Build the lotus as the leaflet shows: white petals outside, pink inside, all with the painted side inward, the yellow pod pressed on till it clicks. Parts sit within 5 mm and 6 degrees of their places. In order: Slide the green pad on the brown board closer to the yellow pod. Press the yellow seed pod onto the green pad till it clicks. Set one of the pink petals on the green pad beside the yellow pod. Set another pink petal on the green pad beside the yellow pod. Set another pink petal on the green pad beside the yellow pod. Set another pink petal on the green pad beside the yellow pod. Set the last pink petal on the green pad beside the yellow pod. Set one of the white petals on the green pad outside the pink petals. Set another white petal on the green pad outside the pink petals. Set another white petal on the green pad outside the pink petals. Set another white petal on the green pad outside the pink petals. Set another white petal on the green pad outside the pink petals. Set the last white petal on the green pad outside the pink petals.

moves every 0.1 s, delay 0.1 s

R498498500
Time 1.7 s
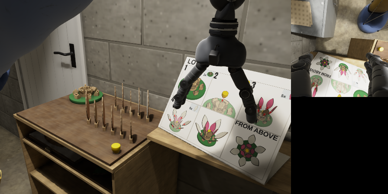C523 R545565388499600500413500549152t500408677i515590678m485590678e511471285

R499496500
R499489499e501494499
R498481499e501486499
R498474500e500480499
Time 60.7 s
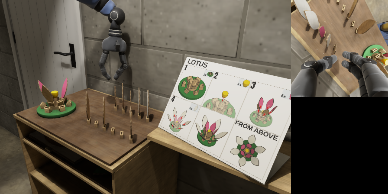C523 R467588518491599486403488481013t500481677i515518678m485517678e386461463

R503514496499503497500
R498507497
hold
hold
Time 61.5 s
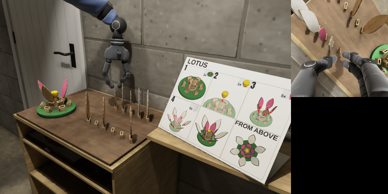C523 R468596517493599485402490484013t500481677i515518678m485517678e388465463

R497518495t500505500i500495500m500496500
R497513496t500505500i500495500m500496500
R498506498501499499500t500505500i500495500m500496500
Rt500505500i500495500m500496500
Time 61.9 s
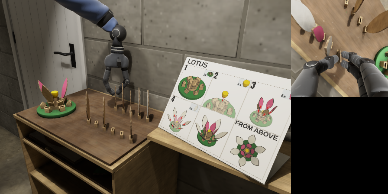C523 R468604515493599485402491484005t500486677i515513678m485514678e390469462

Rt500499500i500500499m500496500
R499498498i500500499m500496500
Rt500502499i500497499m500501500
Rt500513495i500491497m500494497
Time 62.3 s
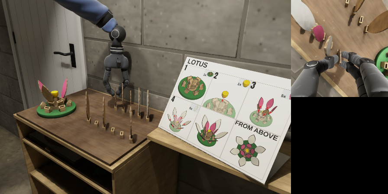C523 R468604515494599485402491483003t500486677i515513678m485510678e390469461

R498497499t500522491i500483494m500487494
R498490499t500526486i500478490m500482491
R498481499t500524487
R496476500500498501500i500478490
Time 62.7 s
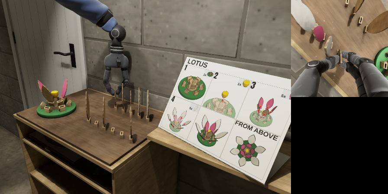C523 R468603516494599485402491483000t500490676i515512678m485509677e390468461

R491476503501495501500
R481475511502487502500
R470473517503478503500
R459469521503471503500
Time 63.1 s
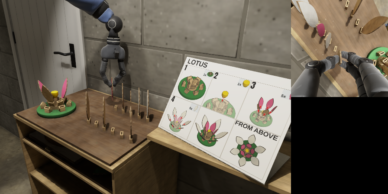C523 R462593519494599486405490470000t500490676i515511678m485509677e387461460

R451467523504466503500
R447468522503464503500
R446471520501463502500e474466510
R444476517499463501500
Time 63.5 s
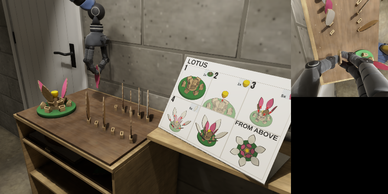C523 R442580529497599488431489428000t500490676i515511678m485509677e377443460

R444480514497464500500
R443484509495464499500
R442488506494464499500e466476520
R441495501491466499500e480488514
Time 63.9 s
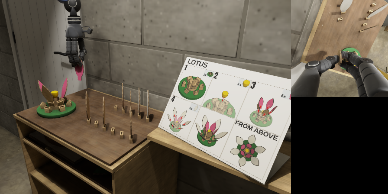C523 R416573535508598482484483403000t500490676i515511678m485509677e357423467

R442503497489467498500e493500511
R448512492488471497500e505511512
R456521488488476497500e515522514
R469528486490483498500e520527515
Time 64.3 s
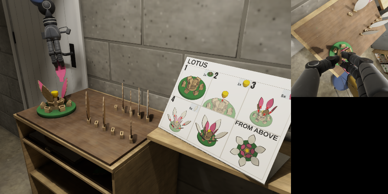C523 R397576533520594474521470407000t500490676i515511678m485509677e355423469

R481531486493490499500e515525518
R492526488496495499500e509520516
R497518492498498500500
R499508495
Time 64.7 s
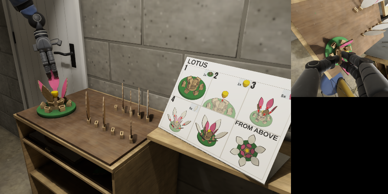C523 R390588528526591468533461414000t500490676i515511678m485509677e360431474

hold
hold
hold
R499499499i500478489
R499500499
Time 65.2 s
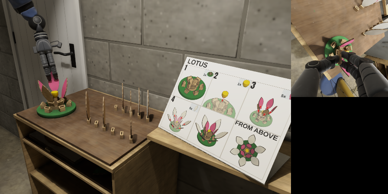C523 R390589527526591468533461414000t500490676i515511678m485509677e361432475

R499501500
R499502499
R499503498
R500503497
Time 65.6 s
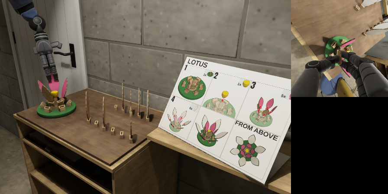C523 R390591527525591468533461414000t500490676i515511678m485509677e362433475

R500503497
R500503497
R499503498
R499503498
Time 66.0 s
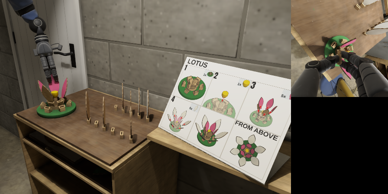C523 R390593527525591468533461414000t500490676i515511678m485509677e363435475

R500503497
R500503497
R500503497
R499503497
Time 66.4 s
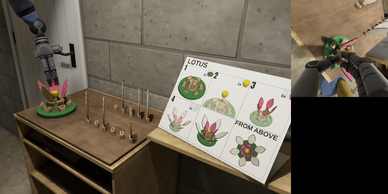C523 R391595526525591468533461414000t500490676i515511678m485509677e364436476

R499503497
hold
hold
hold
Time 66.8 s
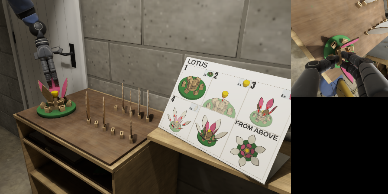C523 R391596525525591468533461414000t500490676i515511678m485509677e364436476

R499498499t500512495i500488495m500491496
R499498500t500501500i500499500m500499500
Rt500498500i500501500m500501500
Rt500498500i500503500m500502500
R499498499t500497499i500504499m500503499
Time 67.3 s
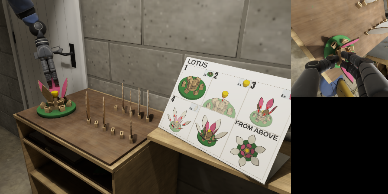C523 R391596526525591468533461414002t500487677i515512679m485511678e364436476

Rt500494500i500506500m500506500
Ri500504500
R498495500
R496487502501499500500
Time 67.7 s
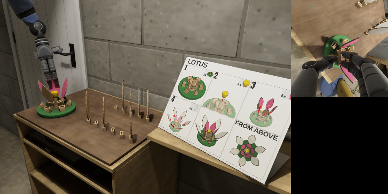C523 R390596526525591468533461414013t500482677i515517678m485516678e364436476

R494478505501499501500
R493473506
R496473506501502500500
R506478502503506498500
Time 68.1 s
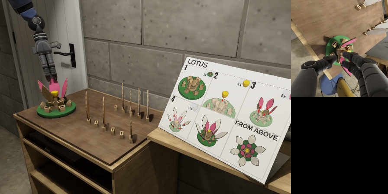C523 R389589528525592469534462414014t500481677i515518678m485517678e362432474

R522484497506513497500
R540487491511521497500
R552488485514527497500e522504461
R557491481516530497500e510496468
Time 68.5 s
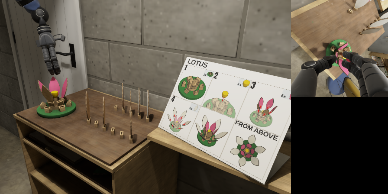C523 R400582527522594475512472405014t500481677i515518678m485517678e367430459

R558491481516531497500e511499467
R558492480515530499500
R561495478515530501500e527519458
R562498477515530502500e525521461
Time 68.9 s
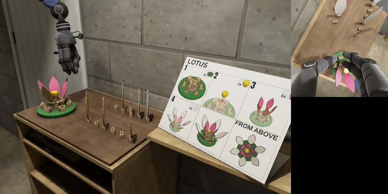C523 R422579521516598486473490404014t500481677i515518678m485517678e371430447

R562499476514530503500
R560500475514530505500
R562500474513530506500
R563502472513529508500
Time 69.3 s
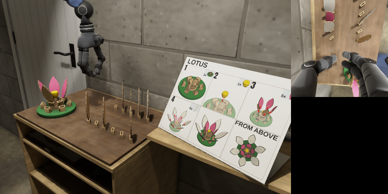C523 R448579512507600501434505425014t500481677i515518678m485517678e381439429

R562504472512528509500
R558505473511527510500
R553506475509524510500
R542506480507518509500
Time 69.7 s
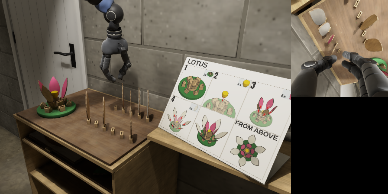C523 R474581501496598517409504459014t500481677i515518678m485517678e391456417

R531506485506513506500
R517507493503508503500
R506508498501504501500
R500505501
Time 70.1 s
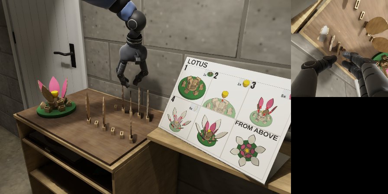C523 R488585495490596527402496479014t500481677i515518678m485517678e397468415

hold
R498499500
hold
hold
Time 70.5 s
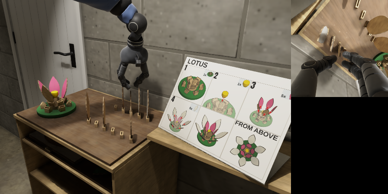C523 R488587495490596527402496480014t500481677i515518678m485517678e397469415

hold
hold
R498498501
hold
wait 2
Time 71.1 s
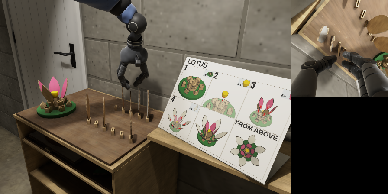C523 R488587495491596527402496480014t500481677i515518678m485517678e397469415

R499506502
R498514504
R497520506
R497521507
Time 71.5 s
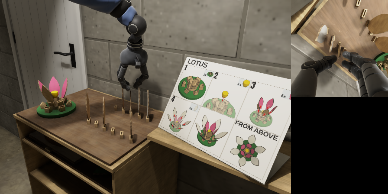C523 R488591497490596527402496480014t500481677i515518678m485517678e398473417

R496521506
R496520506t500505500i500496500m500496500
R497517505t500506500i500495500
R498512503t500506500i500495500m500496500
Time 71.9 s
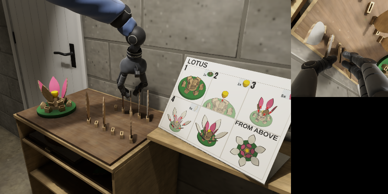C523 R487599499490596527402496480012t500482677i515517678m485517678e400477418

R498506501t500506500i500495500m500495500
Rt500506500i500498500
Rt500500499i500499499m500496500
Rt500502499i500497499m500499500
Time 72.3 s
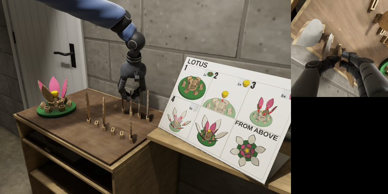C523 R487603500490596527402496480001t500489677i515514679m485511678e400479418

Rt500512495i500489496m500493497
Rt500522490i500483493m500487494
R499497500t500527485i500478490m500482491
R499490500t500525486m500482491
